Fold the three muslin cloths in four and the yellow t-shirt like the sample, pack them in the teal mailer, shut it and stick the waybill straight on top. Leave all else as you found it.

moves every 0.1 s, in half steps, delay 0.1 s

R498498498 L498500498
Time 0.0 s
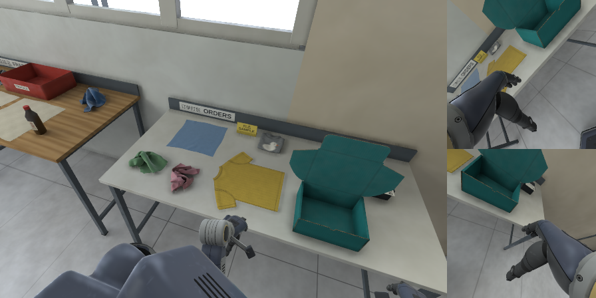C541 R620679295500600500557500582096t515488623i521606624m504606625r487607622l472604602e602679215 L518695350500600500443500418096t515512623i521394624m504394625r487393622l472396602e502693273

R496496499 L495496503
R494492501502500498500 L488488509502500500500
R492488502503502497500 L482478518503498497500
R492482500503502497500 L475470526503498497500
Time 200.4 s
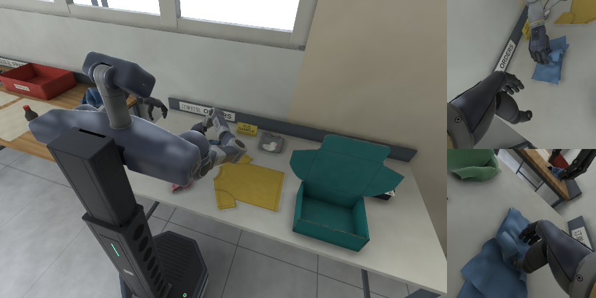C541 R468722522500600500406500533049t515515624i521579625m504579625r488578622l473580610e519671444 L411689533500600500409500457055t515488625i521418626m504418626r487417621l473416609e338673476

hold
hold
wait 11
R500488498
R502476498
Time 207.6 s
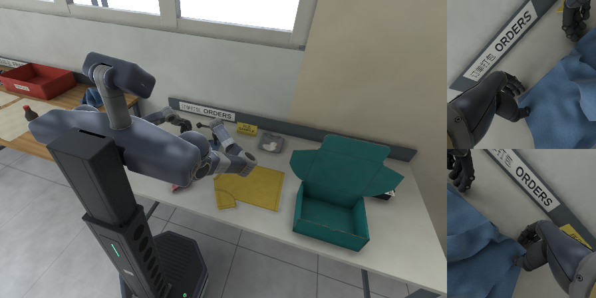C541 R497725527500600502516498599035t515522624i521571625m504572625r488573622l472575609e529677429 L449725542501600501451502413035t515479624i521428625m504428625r487427621l472425609e366684481

Rt500504500i500495500m500495500r500495500l500495500 Lt501495500i500505500m500504500r500505500l500505500
Rt500504500i500496500m500495500r500495500l500495500 Lt501495500i500505500m500504500r500505500l500505500
Rt500504500l500495500 Lm500504500
Rt500504500 Li500501499m500501500r500506500l500506500
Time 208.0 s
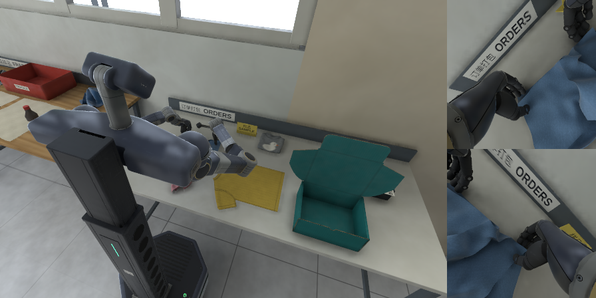C541 R497725526500600502516498599024t515526624i521564626m504565625r488565622l472568609e529677429 L449725542501600501451502413023t515473625i521436625m504434625r487435621l472433609e366684481

Rt500501500i500499500r500497500l500496500 Lt501493498i500503499m500501500r500506500l500506500
Rt501505499i500496499m500499500r500494500l500494500 Lt501491498i500504499m500502500
Rt501509498i500494499m500497500
Rr500496500
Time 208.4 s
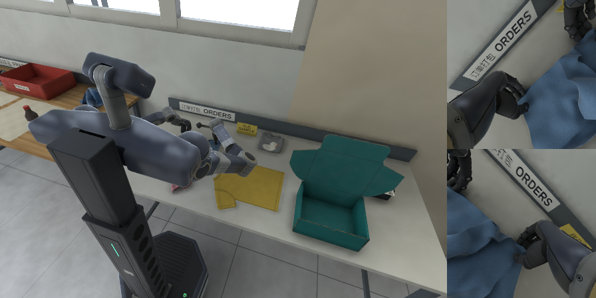C541 R498725527500600502516498599019t515528624i521562625m504563625r488560622l472562609e529677429 L449725542501600501451502413013t516466623i521440624m504437625r487441621l472439609e366685481

Rm500498499r500498500l500498500 Li500502500m500501500r500501500l500501500
Ri500497499m500498499r500498500l500498500 Lr500502500l500502500
Rt500500501i500498500r500498500l500498500 Lt499501500
Rt500498501i500499500m500499500 Lt499502501i500500501
Rr500499500l501499500 Lt499503501i500499500l500501500
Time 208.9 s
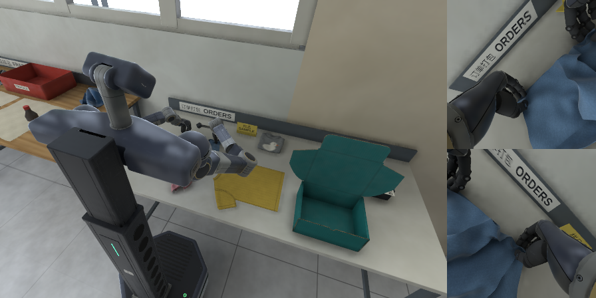C541 R498726527500600502516498599011t516534623i521559625m504561625r488556622l472558609e529677429 L449725542501600502451502413009t515465623i521442625m504438625r487443621l472441609e365685481

Rr500498500l501498500 Li500499500r500501500
Ll500501500
Rt500498500 Lt500502501i500499501
Lt500503501
Rt500497501
Lr500501500l501501500
Rt500500501 Lt500499500i500501500m500501500
Rt500504499i499497499m500498500 Lt500495499i500503499m500502500
Rt500506499i499496499 Lt501494499i500504499m500503500
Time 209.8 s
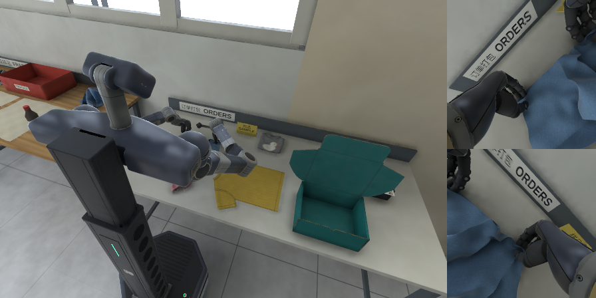C541 R498725527500600502516498599011t516534624i521558625m504560625r488554622l473556609e529677429 L449725542501600502451502413009t515465624i521442625m504439625r487445621l473443609e365685481

Rm500497500 Ll500501500
Rt500505499r500499500l500499500 Lt500496499m500502500r500501500
Ri500496499m500497499 Lt500497499i500502500m500502500r500502500l500502500
Rt500505499m500497499r500498500l500498500 Lt500497499i500503499
hold
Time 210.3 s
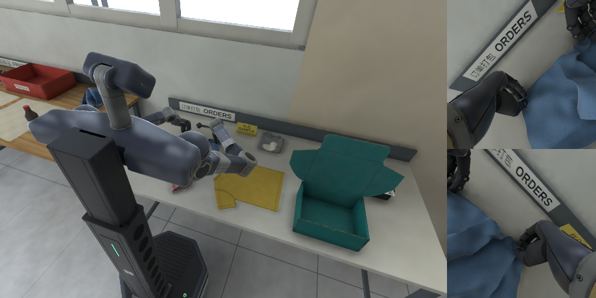C541 R498725527500600502516498599006t515536623i520556625m504558625r488553622l473555609e529677429 L449725542501600502451502413002t516460623i521445625m504442625r487446621l473445609e365685481

Lt500497499m500501500r500501500
Ri500496499 Lm500501500
Rm500497499r500499500
Rl500499500
Rt501505498
Ri500496499
R499500496 L498498498
R501494494500502498500 L495492497500498500500
R502482491500504498500t500505499 L493480495500496500500
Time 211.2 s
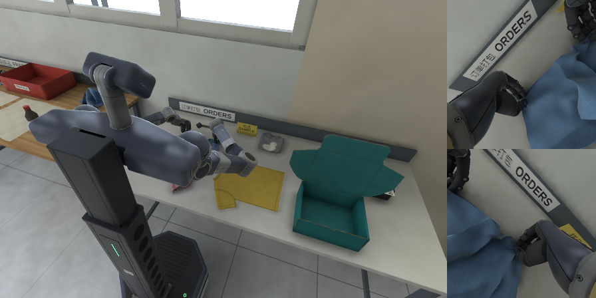C541 R498725527500600502516498599004t516537623i521555625m504557625r488552622l473553609e529677429 L448725542501600501451502413001t516460622i521445624m504443624r487447621l473445609e365685481

R501468487500506500500 L490468492500494500500l500501500e493486508
R502456481498508500500m500499500 L487458488498492502500
R501450477498510500500r500499500 L484452483498490502500
R502448473498510500500t500504499i500497499 L481450480498490500500
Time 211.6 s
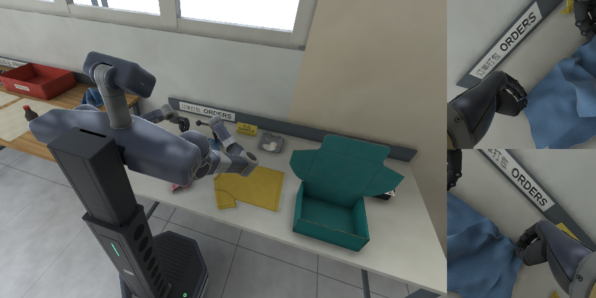C541 R498719524500600501521499598001t516539623i521554625m504556624r488552622l473553609e531676428 L446719541500600501455501411000t516459622i521445624m504443624r487447621l473446609e364683482

R499450469498508500500m500498500l500499500 L481450478
R497450468500506500500i500496499e516482497 L482450475500496500500
R497450466500504500500r500499500 L481452471500494500500
R496452462498504500500 L481454467498494500500
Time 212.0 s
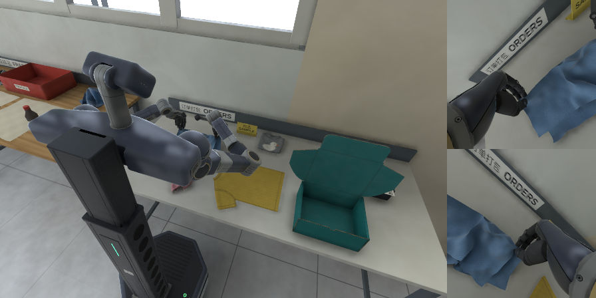C541 R498707517500600501527499596001t516539623i521554625m504555625r488551622l473552609e535672426 L442707535501600501460501408000t516459622i521445624m504443624r487447621l473446609e361681483

R493454459498504500500t500505499m500498499l500499500 L480454465498496500500e489486505
R491456457500506500500 L480456463500496500500e487484505
R491456457500506500500 L480458463500496502500
R491458457i499495499r500499500 L481458461500496502500
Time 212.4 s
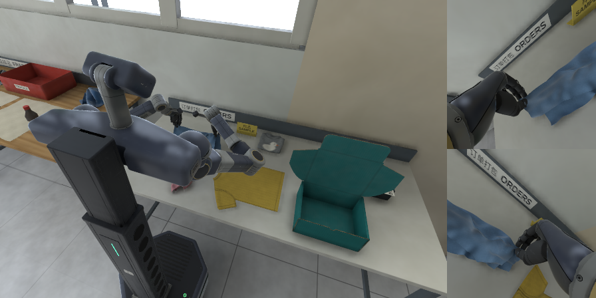C541 R497698509500600501530499595000t515539623i521554625m504554625r488550622l473552609e537670425 L438698529501600500463501407000t516459622i521445624m504443624r487447621l473446609e358679483

R491460457498502500500 L483458461500496500500
R488460455498502500500l500499500 L483460461498496500500
R488462455500502500500t501506498i500495498m500498500r500499500e510484498 L481462461
R488464455 L483464459
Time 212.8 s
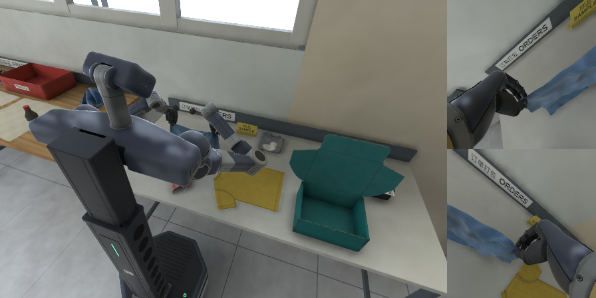C541 R494688499500600500533500594000t515539624i520553625m504554625r488549622l472551609e539667423 L434688520500600500467501406000t516459622i521445624m504443624r487447621l473446609e357677484

R489468459 L484468463
R488474464 L487474468
R490482474 L491480475
R494488483 L494486483e497490505
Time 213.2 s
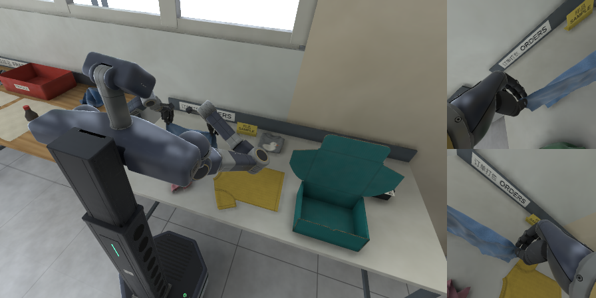C541 R492682491500600501533499594000t515539624i521553625m504553625r488548622l472550609e540666423 L430682512500600500467500406000t515459622i521445624m504443624r487447621l473446609e356675485

R498494490 L498494490
hold
hold
hold
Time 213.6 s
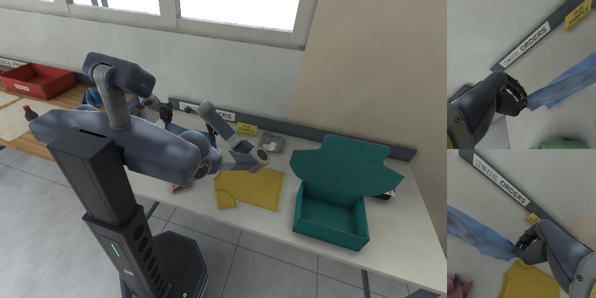C541 R492681489500600501533500594000t515539624i521553625m504553625r488548622l472550609e540665423 L430681511500600500467500406000t515459622i521445624m504443624r487447621l473446609e356674486

hold
hold
hold
hold
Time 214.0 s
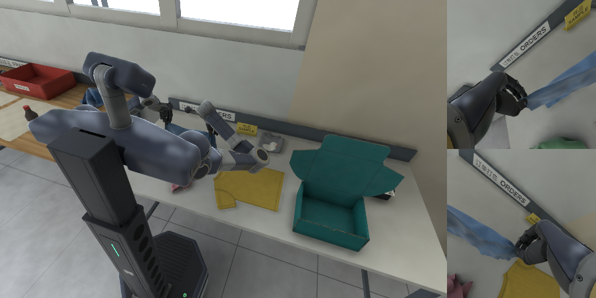C541 R492681489500600500533500594000t515539624i521553625m504553625r488548622l472550609e540665423 L430681511500600500467500406000t515459622i521445624m504443624r487447621l473446609e356674486

hold
hold
hold
hold
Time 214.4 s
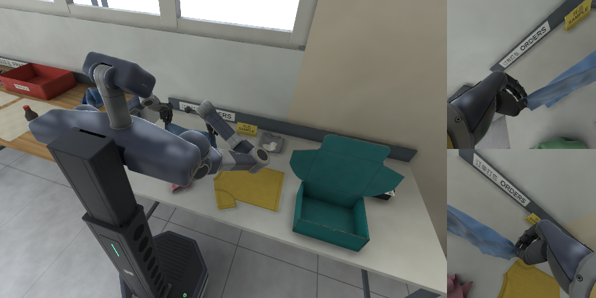C541 R492681489500600500533500594000t515539624i521553625m504553625r488548622l472550609e540665423 L430681511500600500467500406000t515459622i521445624m504443624r487447621l473446609e356674486

hold
hold
hold
R498504498 L500506498
